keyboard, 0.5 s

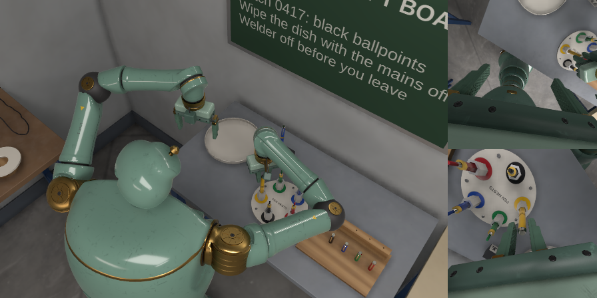R 104 1168 772, 0 100 0, -97 0 -25, 22. L -111 965 825, 0 100 0, 93 0 -36, 110. Base. Camera 2166, -2 79 61, 100 3 0

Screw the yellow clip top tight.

R> x22
